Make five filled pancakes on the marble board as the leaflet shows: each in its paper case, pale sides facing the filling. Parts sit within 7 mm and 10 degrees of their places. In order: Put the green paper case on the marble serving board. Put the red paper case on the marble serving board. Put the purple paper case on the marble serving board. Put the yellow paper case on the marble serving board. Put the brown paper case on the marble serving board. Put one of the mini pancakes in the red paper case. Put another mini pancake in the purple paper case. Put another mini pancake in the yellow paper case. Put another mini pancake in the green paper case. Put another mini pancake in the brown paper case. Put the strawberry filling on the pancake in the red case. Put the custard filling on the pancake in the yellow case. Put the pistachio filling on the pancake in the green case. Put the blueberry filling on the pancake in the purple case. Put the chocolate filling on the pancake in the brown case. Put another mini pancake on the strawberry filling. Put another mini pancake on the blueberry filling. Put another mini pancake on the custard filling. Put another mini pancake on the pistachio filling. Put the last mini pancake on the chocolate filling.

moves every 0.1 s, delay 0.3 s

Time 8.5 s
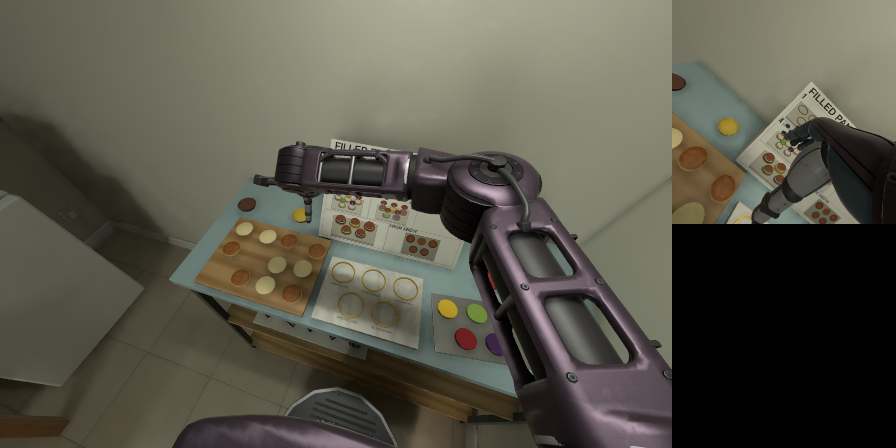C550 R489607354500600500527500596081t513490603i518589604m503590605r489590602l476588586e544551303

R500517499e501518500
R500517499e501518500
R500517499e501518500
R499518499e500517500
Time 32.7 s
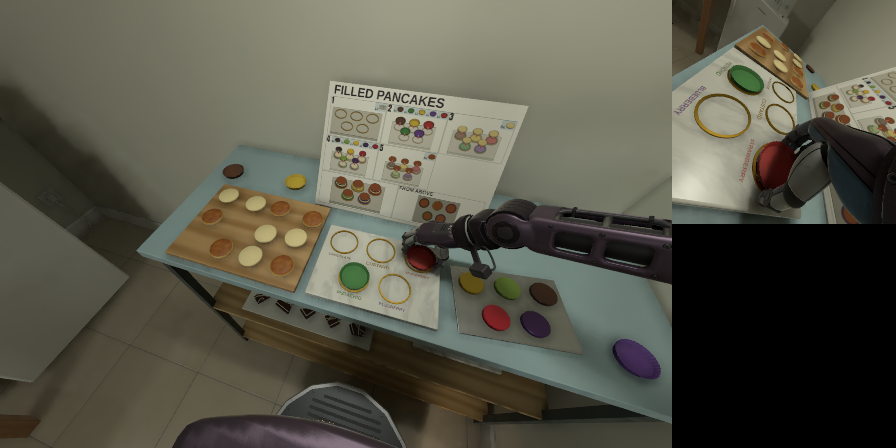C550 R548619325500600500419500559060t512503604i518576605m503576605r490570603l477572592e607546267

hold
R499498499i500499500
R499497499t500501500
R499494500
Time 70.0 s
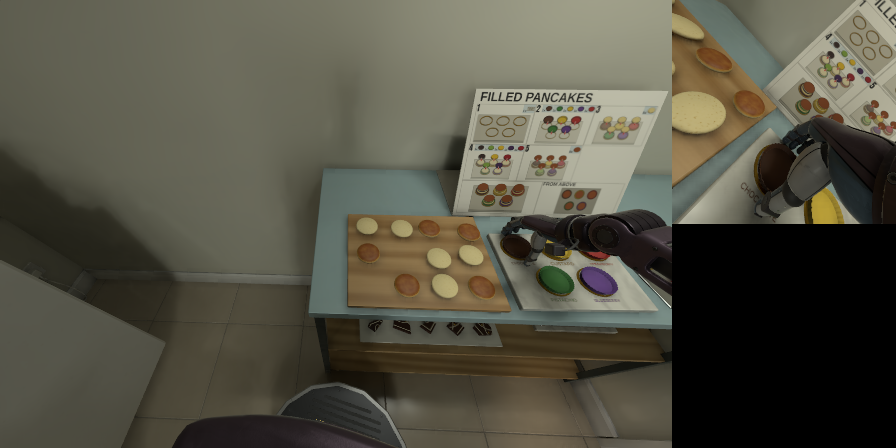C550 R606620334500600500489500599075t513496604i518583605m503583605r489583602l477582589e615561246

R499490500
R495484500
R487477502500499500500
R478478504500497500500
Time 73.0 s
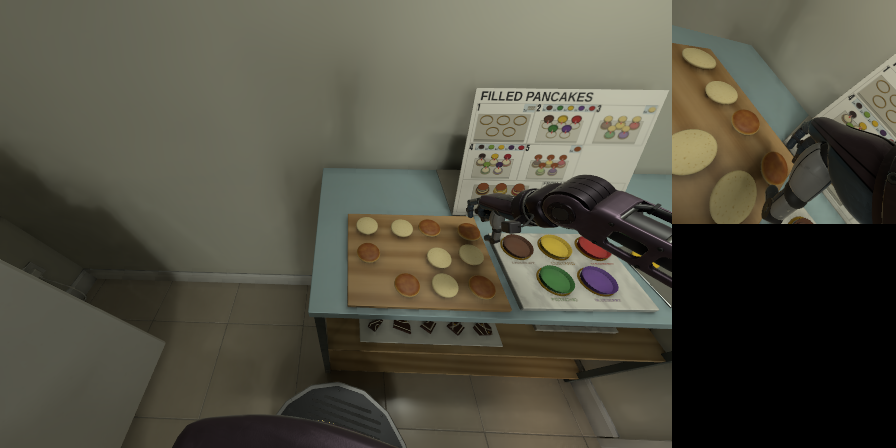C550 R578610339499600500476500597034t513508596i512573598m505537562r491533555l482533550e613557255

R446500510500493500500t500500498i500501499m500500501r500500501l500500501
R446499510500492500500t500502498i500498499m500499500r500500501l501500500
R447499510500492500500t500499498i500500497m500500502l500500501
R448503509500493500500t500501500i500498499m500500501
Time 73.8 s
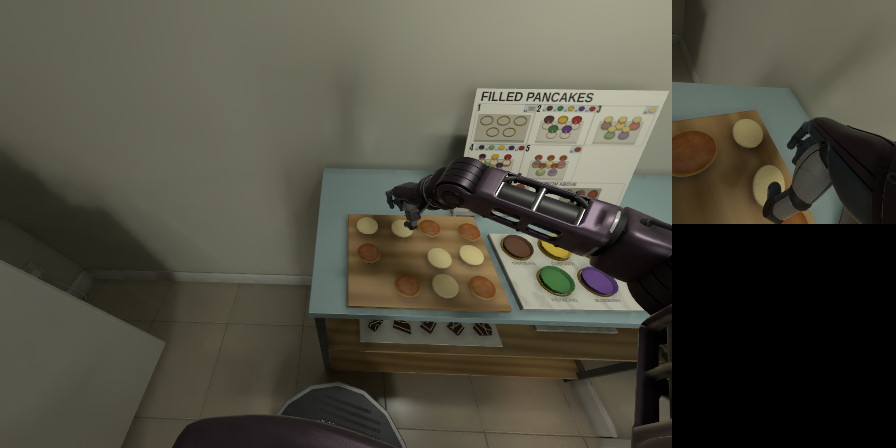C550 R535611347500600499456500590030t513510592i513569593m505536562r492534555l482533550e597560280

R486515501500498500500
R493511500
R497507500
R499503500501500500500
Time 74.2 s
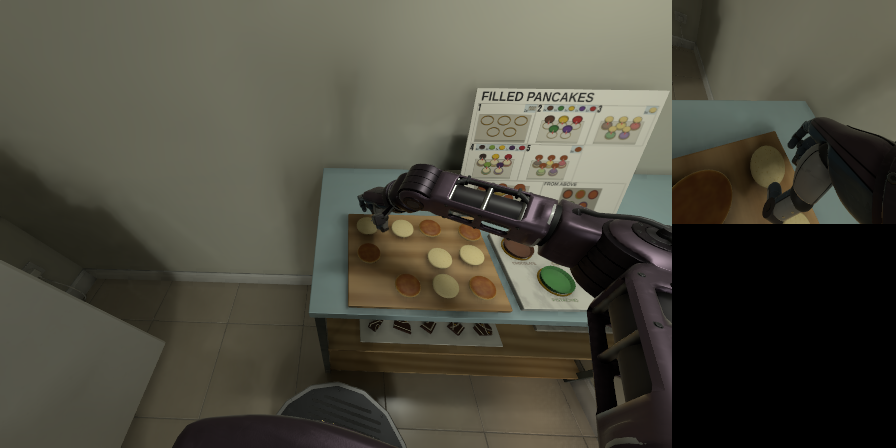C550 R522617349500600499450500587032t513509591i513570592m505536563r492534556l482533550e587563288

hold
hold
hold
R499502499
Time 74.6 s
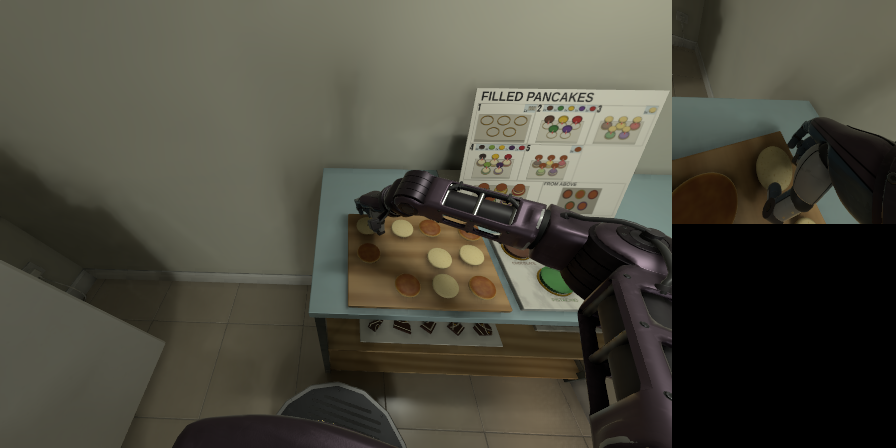C550 R521620349500600500450500586032t513509591i513570592m505536563r492534556l482533550e585565288

R499506499
R499508499
R498508499
R499506500
R499503500
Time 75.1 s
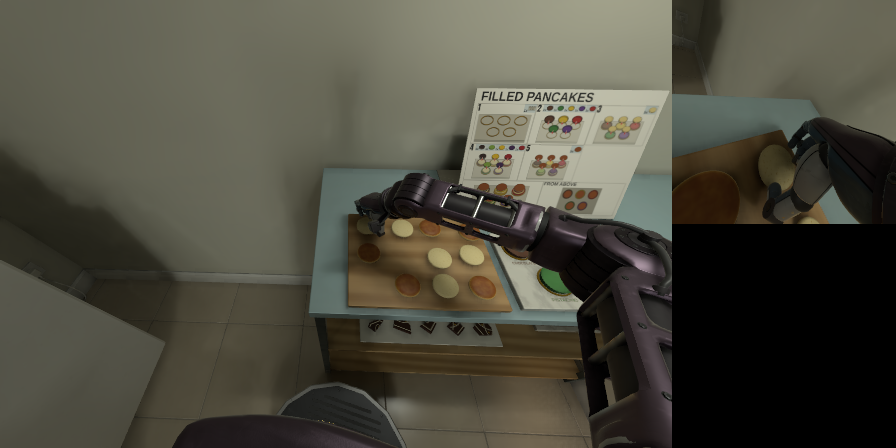C550 R521621349500600500450500586032t513509591i513570592m505536563r492534556l482533550e585566288

hold
hold
Rt500501500i500498500
Rt500504500i501495500m500500498r500500499l501500499
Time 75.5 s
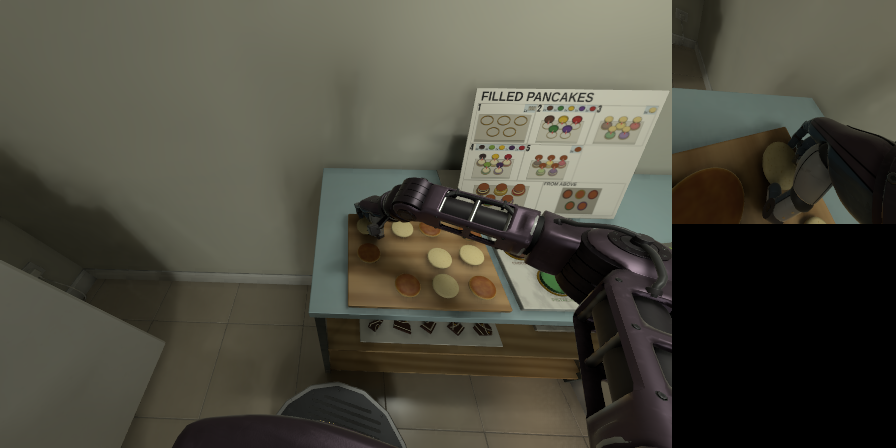C550 R521623349500600500450500586032t513509591i513570591m505536563r492534556l482533550e585568288

Rt500505499i501495499m500500497r500500497l501500498
hold
Rt500504499i500496499m500500497l500500498
Rt500505499i500494499m500500497r500500498l500500498
Rt500504499r500500498
Rm500500497r500500498l500500498
Rt500504499i501493499r500500498
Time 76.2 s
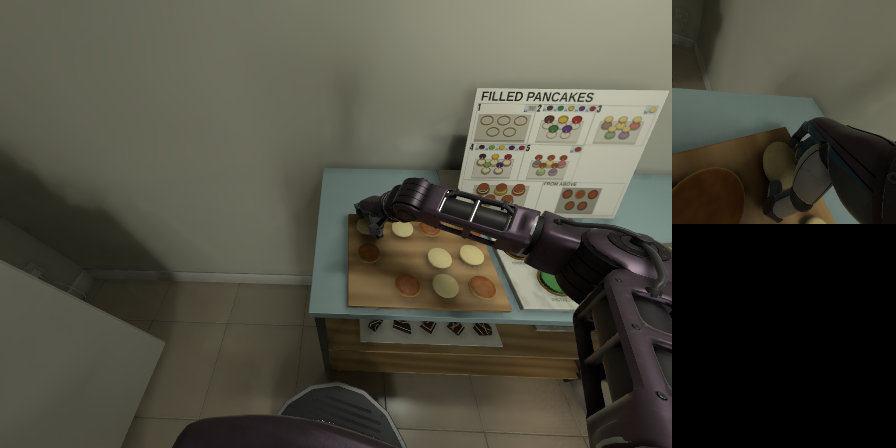C550 R521623349500600500450500586029t513512591i513569591m505536559r492534553l482533548e585568288

R499499499
R499497499m500500498r500500498l501501498
R499494500
R499492500
R499491499m500501499r500501499l500501499
R499492499
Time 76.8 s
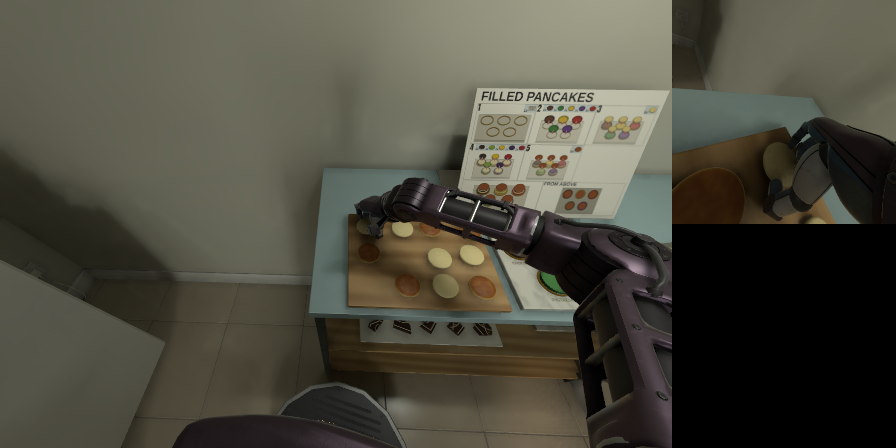C550 R521623349500600500450500586027t513513591i513567591m505537555r492534550l482533545e585568288

R499495499t500505499i501494498m500501499r500501499
hold
R498499500
Ri501494499r499501499
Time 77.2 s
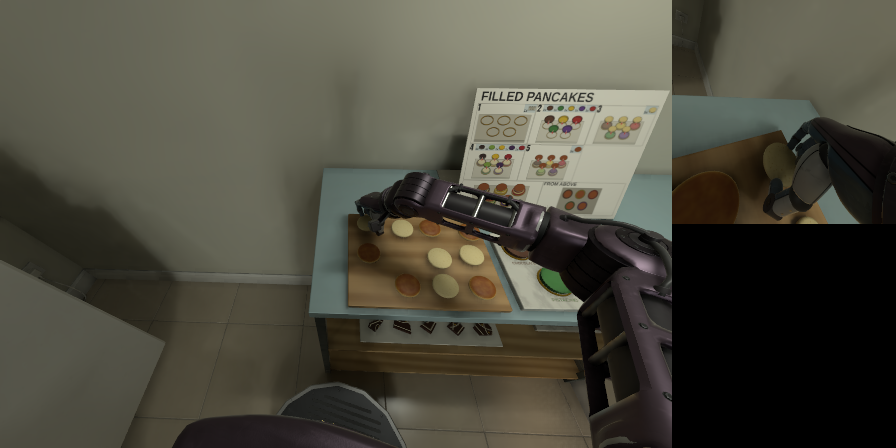C550 R521620349500600500450500586027t513513591i513567591m505537554r492534548l482535544e585566288

hold
hold
R503494498500501500500
R509488498500502500500
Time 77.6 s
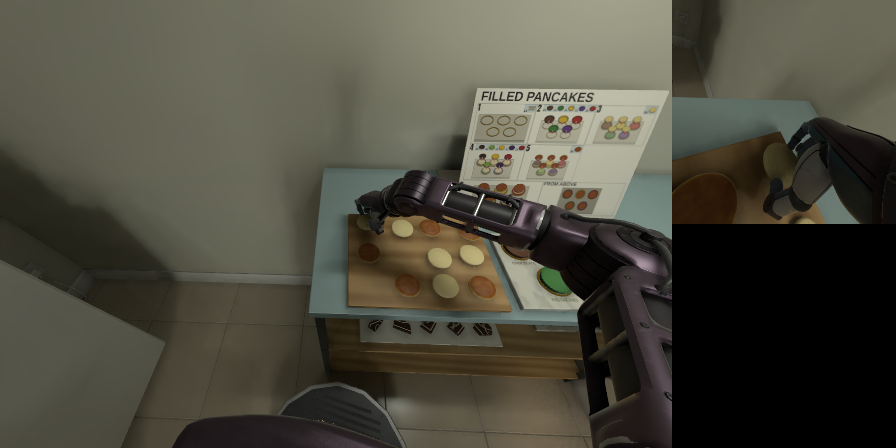C550 R521619349500600500450500586026t513513591i513566591m505538553r492535547l482535543e585566288

R521485496500505500500
R532487495500509500500
R543492494500512500500e526493478
R549497493500513500500e527493475
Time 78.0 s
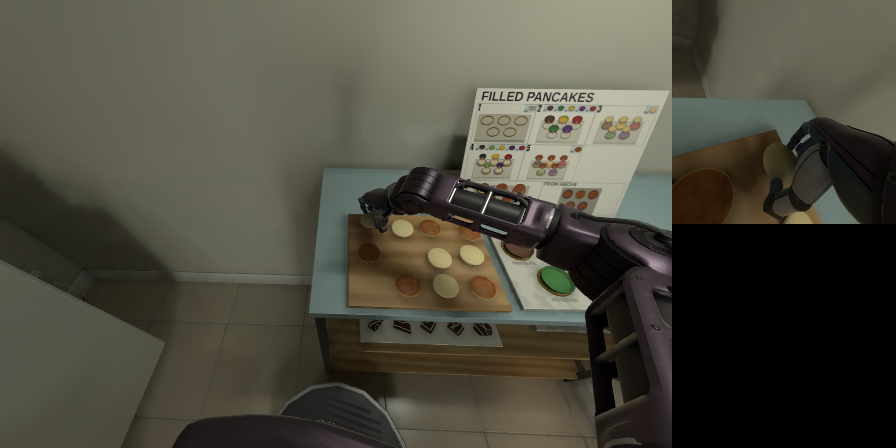C550 R523616349500600500451500587026t513513591i513566591m505538553r491536547l482535543e587565287

R553499492500514500500
R553500492500514500500
R553499493500514499500
R553500493499514499500
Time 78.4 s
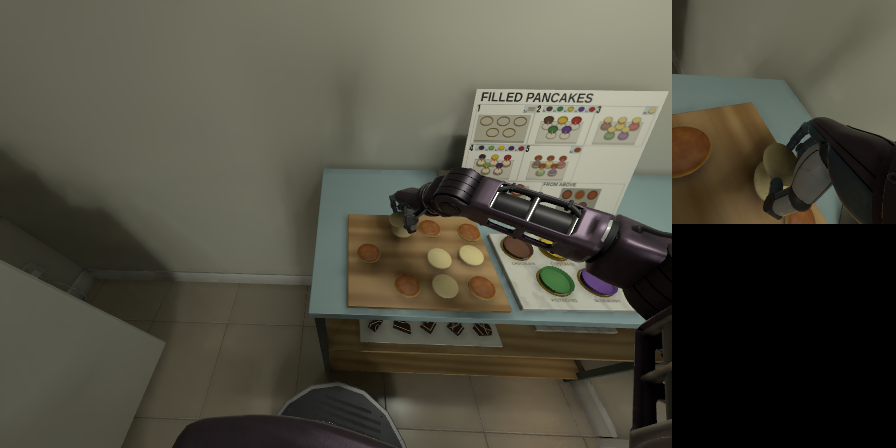C550 R542614347499600500467499594025t513514591i513565591m505538553r491536547l482535543e597562279

R553500493499514500500
R553500492500514500500
R553499492500514499500e514495474
R552499493500514499500e511494478
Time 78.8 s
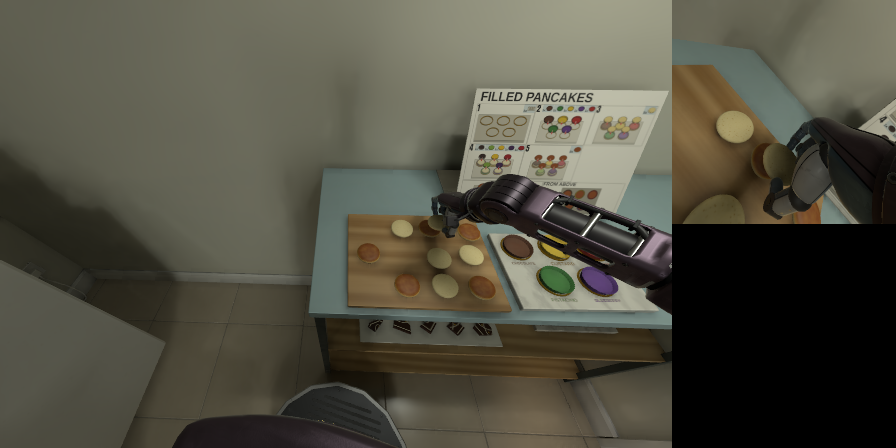C550 R564614344499600500487500599025t513514590i513565591m505538553r491536547l482535543e606561268

R553499493500514500500e509495481
R553499493500514500500e508497481
R553499493500515499500e507497482
R553499493500515499500
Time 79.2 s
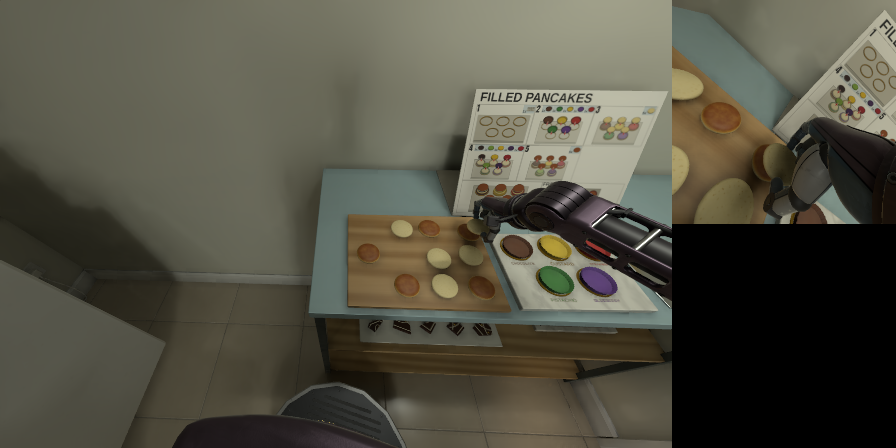C550 R587614341499600500507500600025t513514590i514565591m505538553r491536547l482535543e611560258

R553499492500514499500
R553499492500514499500
R553500493500514500500
R553500493500514500500
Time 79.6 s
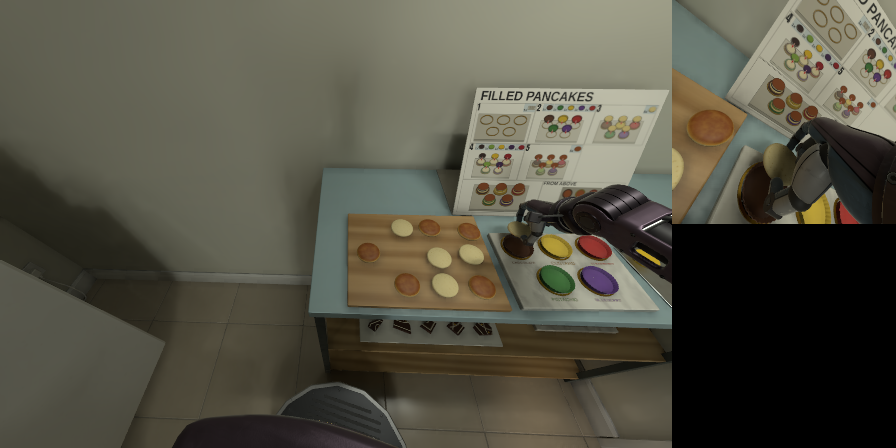C550 R609614339499600500527500596025t513514590i514565591m505538553r491536547l482535543e614559251

R552500493500514499500
R551500493500514499500e498499505
R544503494501512499500e498500509
R535506495501510499500
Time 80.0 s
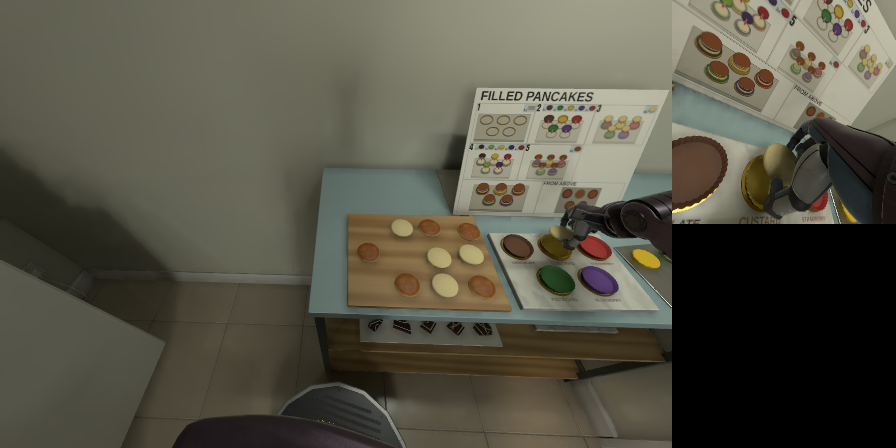C550 R631614336499600500546501589025t513514590i514565591m505538553r491536547l482535543e615559248

R523510497500507499500
R513512498
R504511499500501499500
R500508499
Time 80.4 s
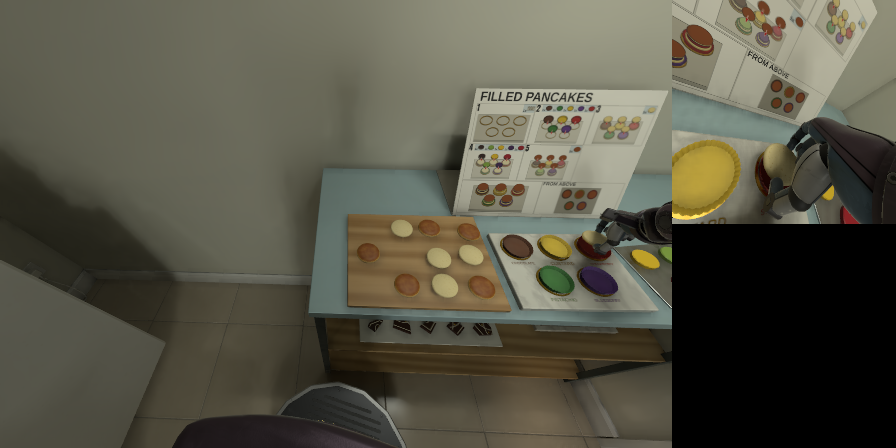C550 R649616333499600501559500580025t513514590i514565591m505538553r491536547l482535543e614560251

R499505499t501505499l500500499
hold
R499500500
hold
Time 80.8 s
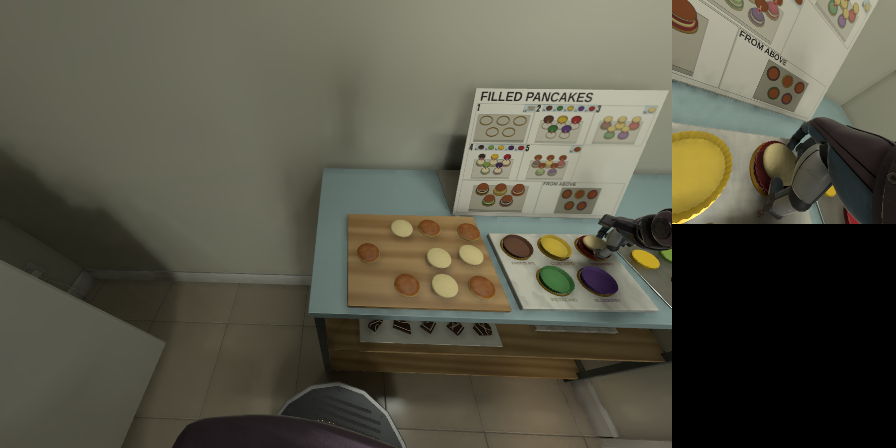C550 R651621333500600500561500579025t513514590i514565591m505538553r491536547l482535543e613562253

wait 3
R498499499
hold
hold
Ri500495499l500500501
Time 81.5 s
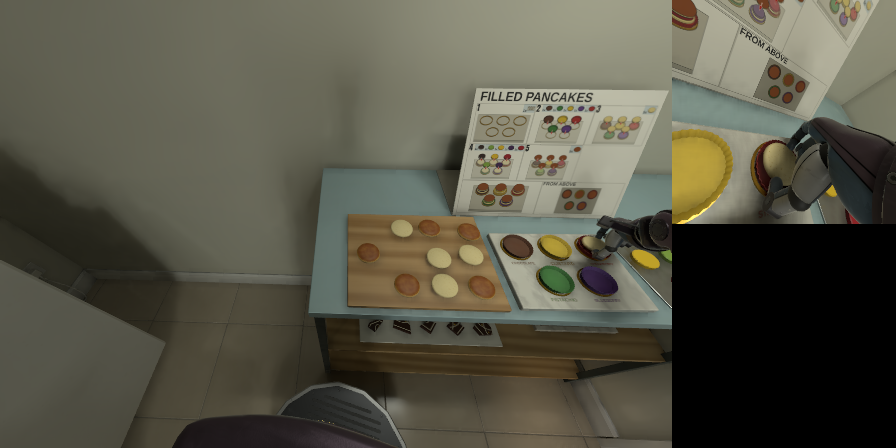C550 R651621333500600500561500579025t514514590i514565591m505538553r491536547l482535542e613562253

hold
hold
Rt500502500i500497500
R499498499t500499500i501500500l500500499
Rt500498500i500502500
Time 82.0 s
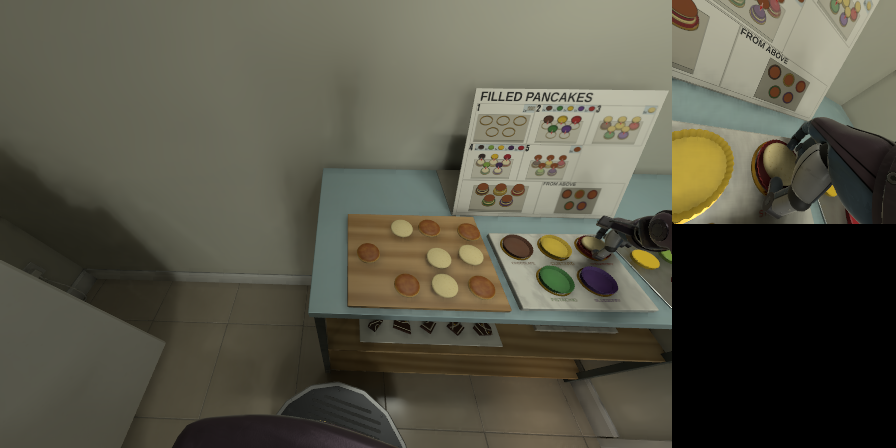C550 R651621333500600500561500579025t514514590i513565591m505538553r491536547l481535543e613562253

Rt498496500i500504500
R498499500t499496500i499504500m500500501r500499501l501500501
Rm500499505r501498503l501499503
Rm500500505r500499505
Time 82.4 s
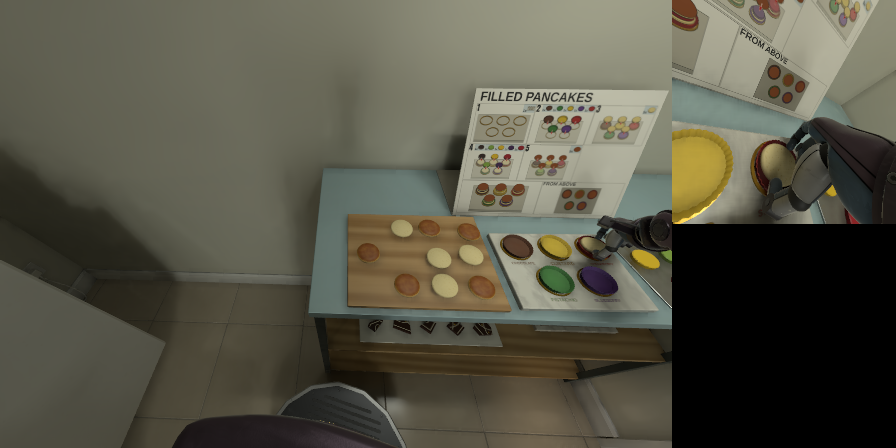C550 R651621333500600500561500579027t514512591i514566591m505538553r491536547l481535542e613562253

Rt500499500m500499505
Rt500499501l500500501
R499499499r500500501l500500501
R499498499l500500501
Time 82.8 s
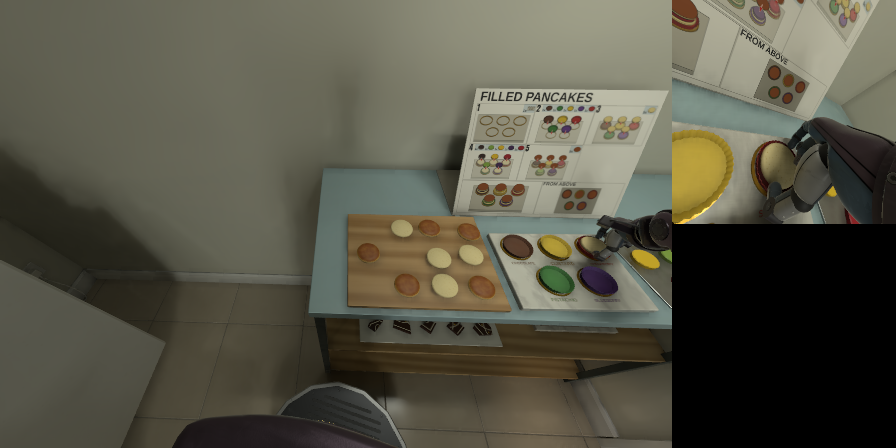C550 R651621333500600500561500579031t513509591i513570591m505537558r492534551l482534545e613562253

R499497499l500500501
R499495500
R499492500m500500501r500500502l501499502
R498487499m500500502l501499502
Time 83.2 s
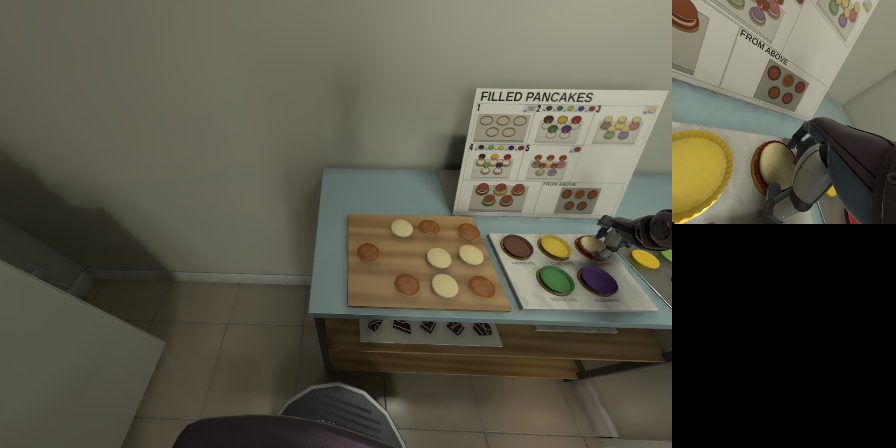C550 R651621333500600500561500579032t513509592i513570591m505536559r491534552l482534546e613562253

R498480499m500500502l501499502
R499475499m500500502r500500501
R499474500r500500501l500500501
R499477500l500500501
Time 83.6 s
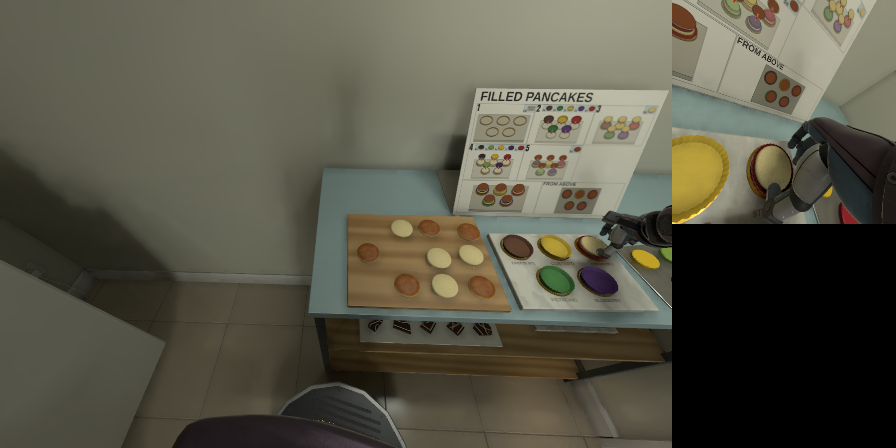C550 R651617333500600500561500579032t513509592i513570591m505536561r491534554l482533548e613561252

R499483499
R499488499
hold
R498497500
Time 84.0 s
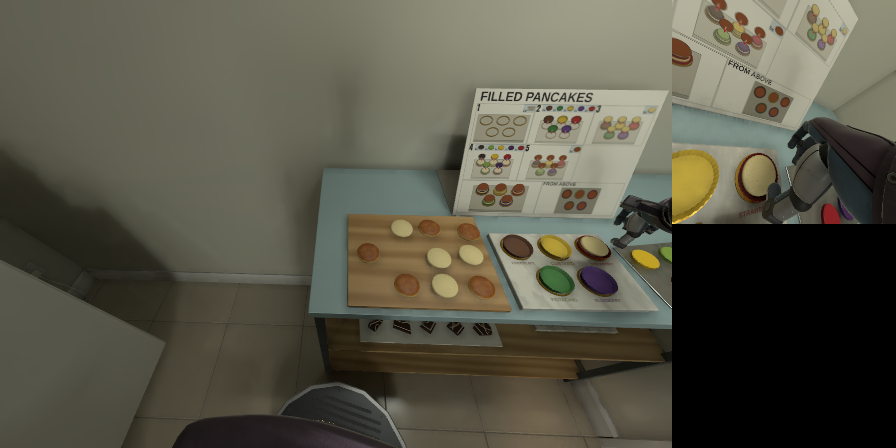C550 R651608333500600500561500579032t513509592i513570591m505536562r491534555l482533549e614557251

hold
hold
hold
B501498500
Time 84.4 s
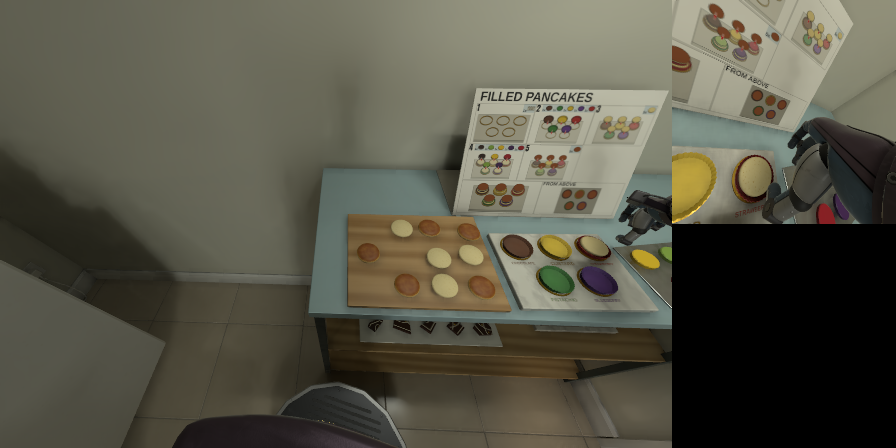C550 R651605333500600500561500579032t513509592i513570591m505536562r491534555l482533550e614556251

B502491500
B505480500
B508470501
R503501499 B511461501
B512454501
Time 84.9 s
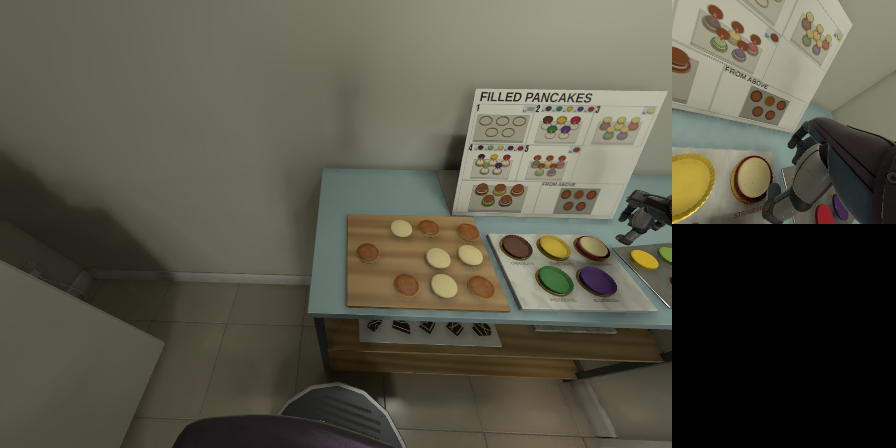C550 R651605333500600500561500579032t513509592i513570591m505536562r491534555l482533550e615556251

B514449501
B515445502
B515444502
B514445501
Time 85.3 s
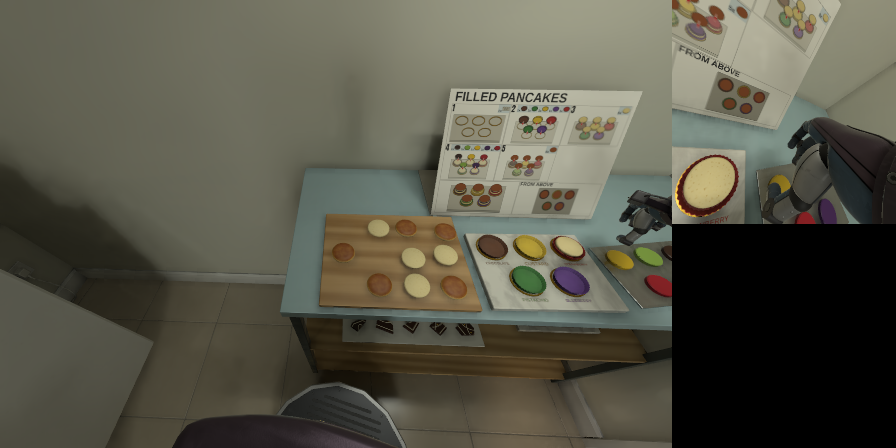C550 R651605333500600500561500579032t513509592i513570591m505536562r491534555l482533550e615556251

B514447501
B513451501
B511458501
B509467501
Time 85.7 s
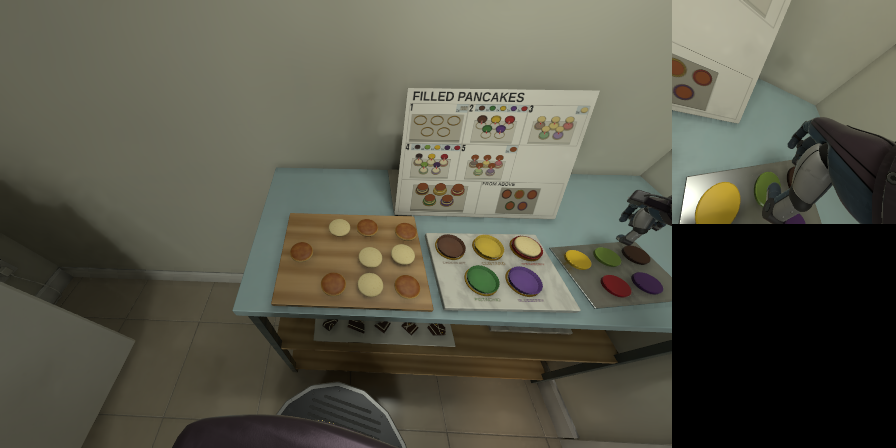C550 R651606333500600500561500579032t513509592i513570591m505536562r491534555l482533550e614556251

B507476501
B504486500
hold
hold
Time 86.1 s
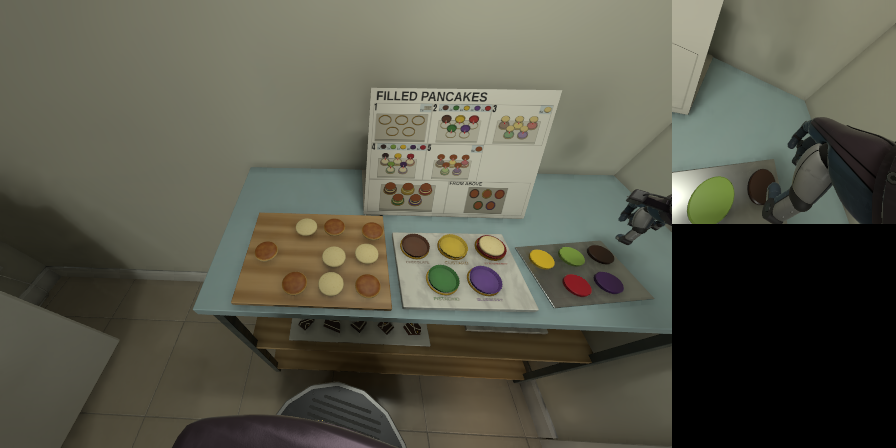C550 R650606333500600500561500579032t513509592i513570591m505536562r491534555l482533550e613556251

hold
hold
hold
R493500499500498500500
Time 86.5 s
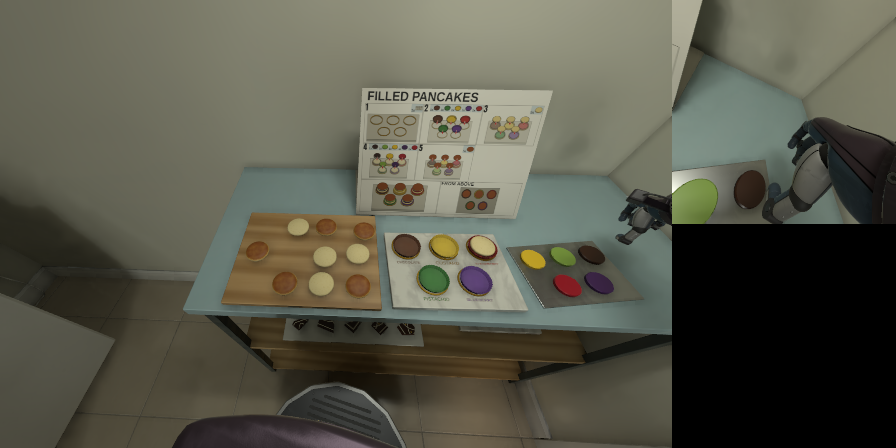C550 R651605333500600500561500579032t513509592i513570591m505536562r491534555l482533550e614556251

R483499499500495500500
R472499498500492500500
R463500498500489500500
R453501498500486500500
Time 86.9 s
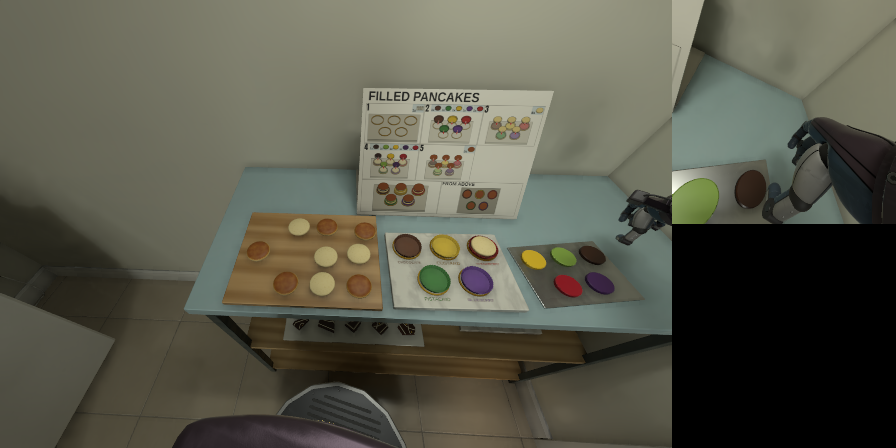C550 R650605333500600500560500580032t513509592i513570591m505536562r491534555l482533550e614556250

R445502498500484500500
R441502498500482500500
R440502498500482501500
R441502498500482501500e500499500
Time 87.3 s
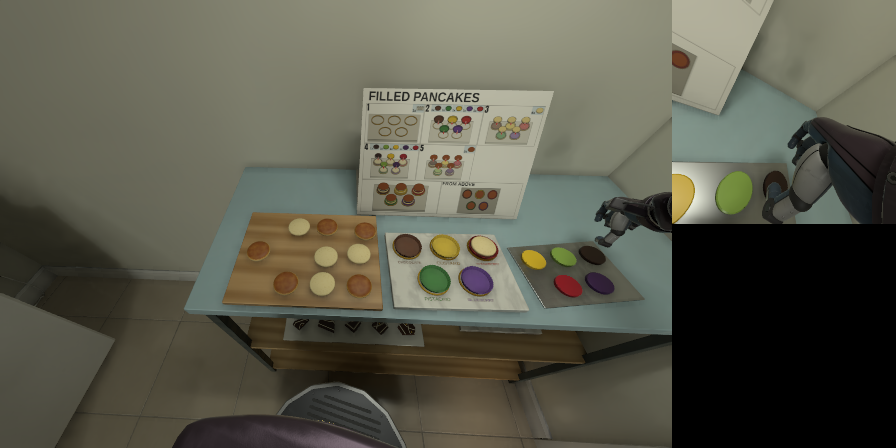C550 R636606333500600500548499588032t513509592i513570591m505536562r491534555l482533550e616556245

R441502498499482501500e500497502
R441502498499482500500
R441502499500482500500
R441501499500482501500
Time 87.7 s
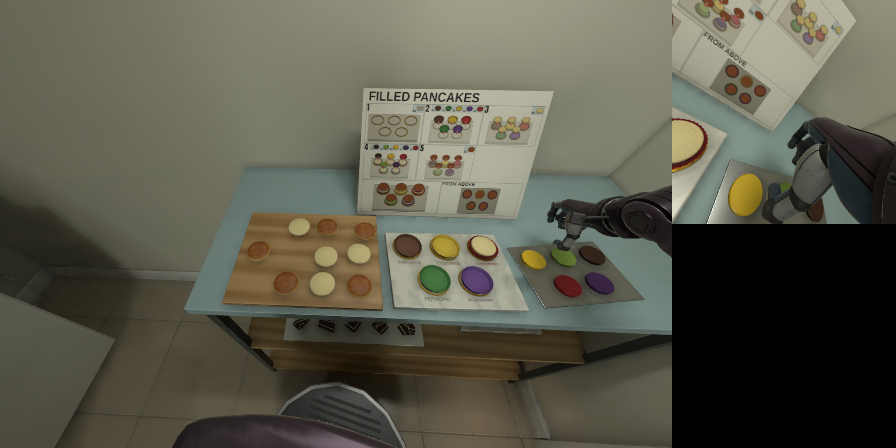C550 R613607332500600501525499597032t513509592i513570591m505536562r491534555l482533550e617557242

R441502498500482501500
R441502498500482501500
R441502498500482500500
R442501498499483500500
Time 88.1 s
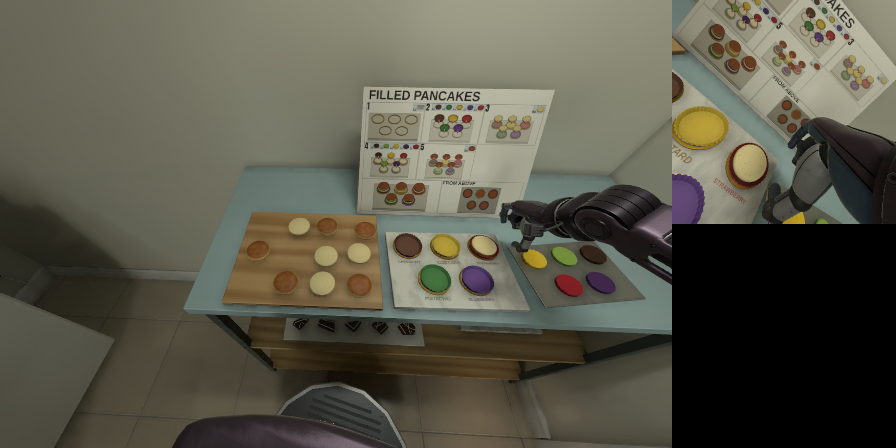C550 R589607331500600501499499600032t513509592i513570591m505536562r491534555l482533550e616557246

R441501498499482500500e489501527
R441501498500482501500e486502529
R442502499500482501500e484503530
R442502498500483500500e481504532
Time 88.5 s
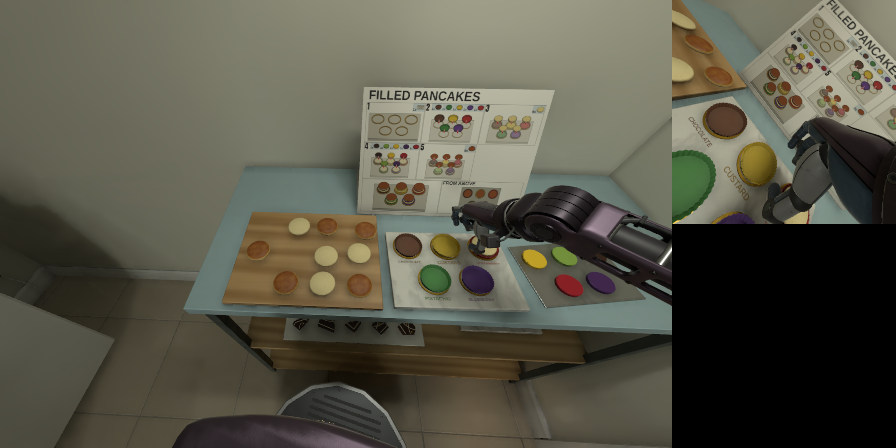C550 R565608330500600500474500597032t513509592i513570591m505536562r491534555l482533550e613559255

R442502498500483500500e478503533
R442506498500482500500
R445510498500483501500
R455515498500487501500
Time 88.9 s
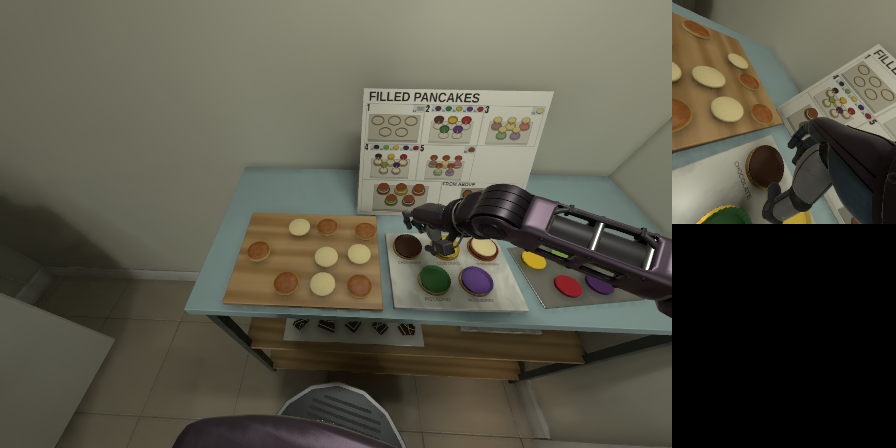C550 R542609330500600500451500587032t513509592i513570591m505536562r491534555l482533550e606560268

R467518499500490500500
R480517499501494500500
R489514499501497500500
R495509499
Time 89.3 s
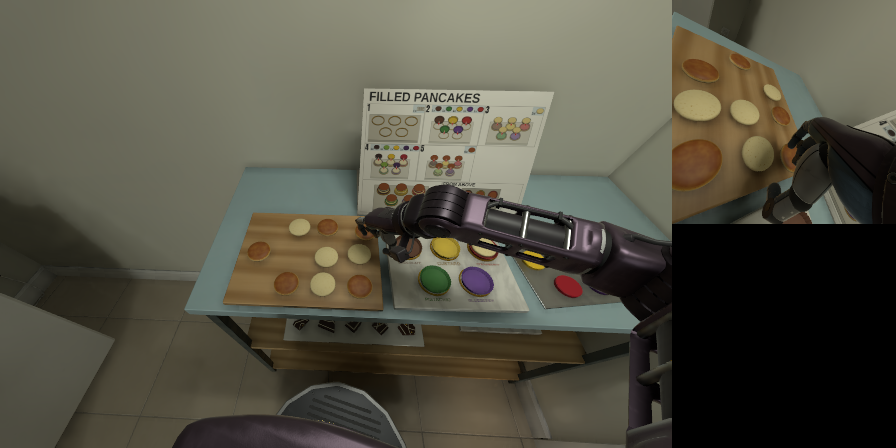C550 R520613329500600500432500574032t513509592i513570591m505536562r491534555l482533550e595564280

R498505499
R499502500500500500500
hold
hold
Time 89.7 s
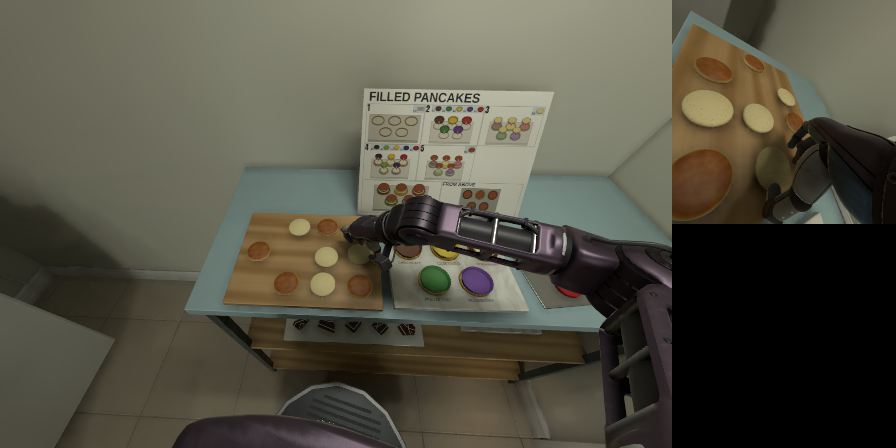C550 R515619329500600500428500569032t513509592i513570591m505536562r491534555l482533550e591568283

hold
R499503499
R499506499
R499508499
R498508500
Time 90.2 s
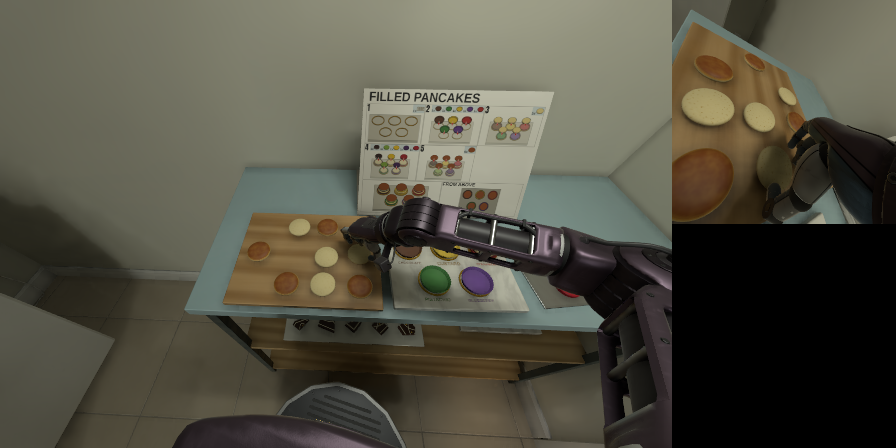C550 R515620329500600500428500569032t513509592i513570591m505536562r491534555l482533550e591569283

R498506500
R499504500
hold
hold
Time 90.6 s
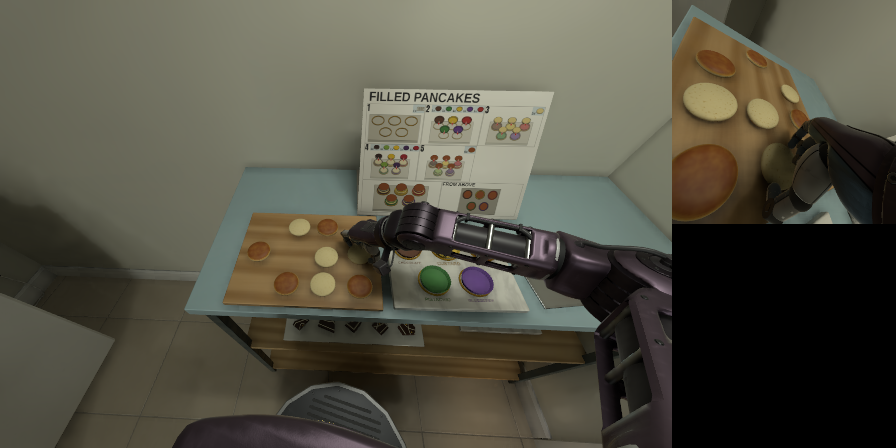C550 R515623329500600500428500569032t513509592i513570591m505536562r491534555l482533550e591570283

R499500499t500500499
Ri500500501
hold
hold
hold
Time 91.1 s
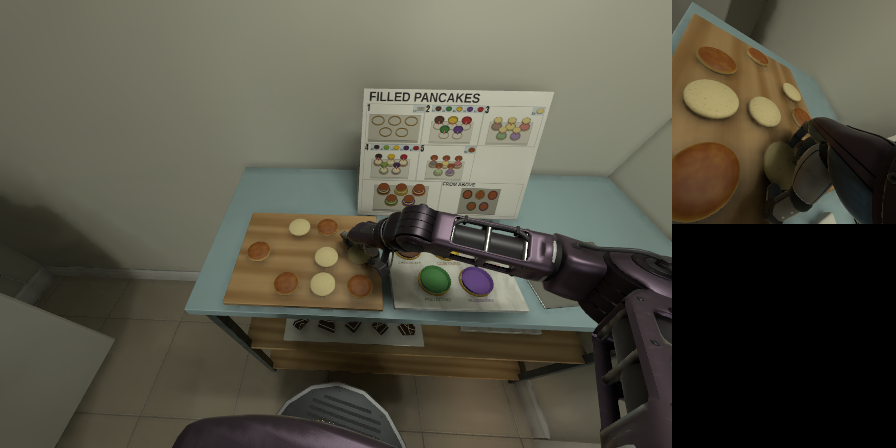C550 R515624329500600500428500569032t513509591i513570591m505536562r491534555l482533550e591571282

R499501500
hold
Ri500499500
hold
hold
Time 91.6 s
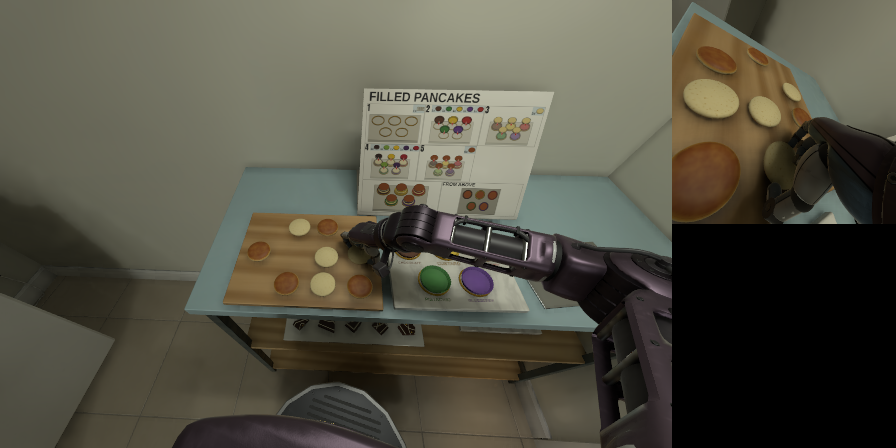C550 R515624329500600500428500569032t513509591i513570592m505536562r491534555l482533550e591571282

Rt500503500i501497500
Rt500506499i501494499m500500498r500500498l500501498
Rm500500497l501500498
Rt500506499i500493498r500500498l501500498
Rm500500497r500500498l501500498
Rm500500497r500500498
Ri501494499r500500498l500500498
Rm500500497r500500498l500500498
R499499499
R499498499m500500498r500500498l500501498
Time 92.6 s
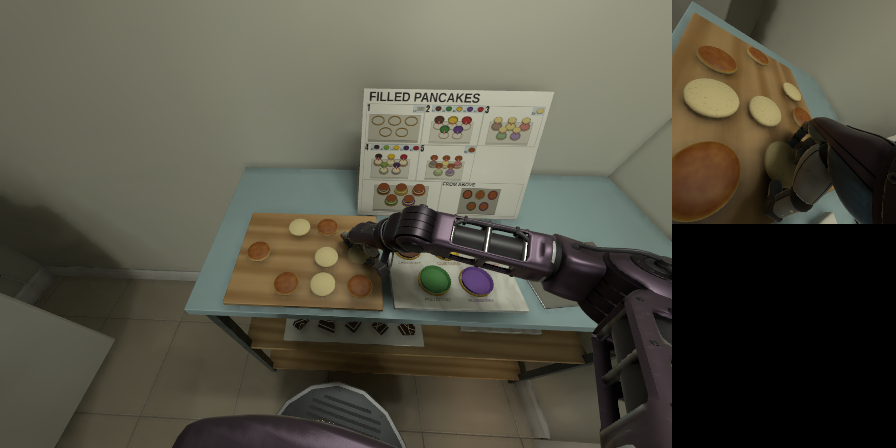C550 R515624329500600500428500569028t513512591i513568591m505536557r492534552l483533546e591571282

R499496500t501505499i501494499m500500498r500501498
R499493500
R498491500
R498491499t500505499i500495499m500501499r500501498l500501499
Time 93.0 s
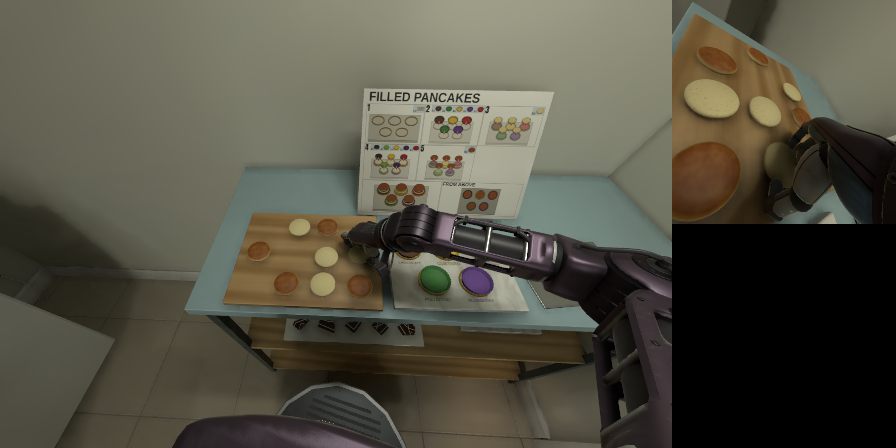C550 R515624329500600500428500569026t513513590i513567591m505536555r492534550l482534544e591571282

R498493499
hold
hold
hold
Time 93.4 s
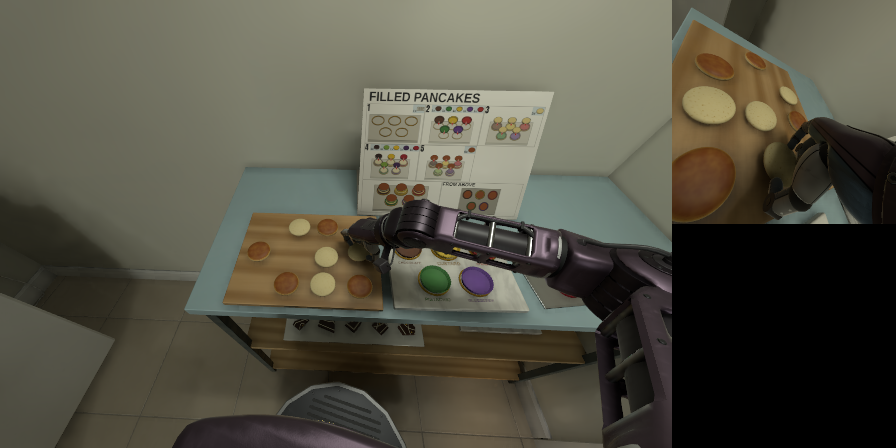C550 R514621329500600500428500569026t514514590i513566591m505537553r492535548l482535543e591569283

R503493499e504492499
R509487497
R520485494
R531488490
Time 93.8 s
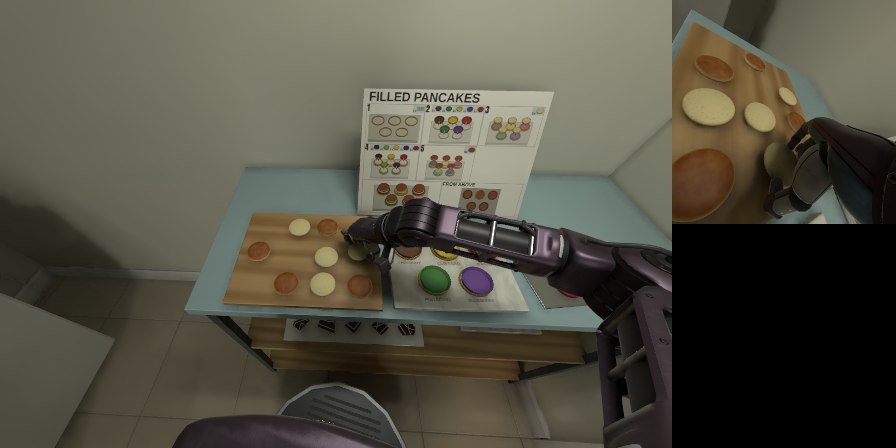C550 R515620329500600500428500569025t513514590i513566591m505537553r492535547l482535543e591569283

R541493488
R548497486
R551499485
R551499486
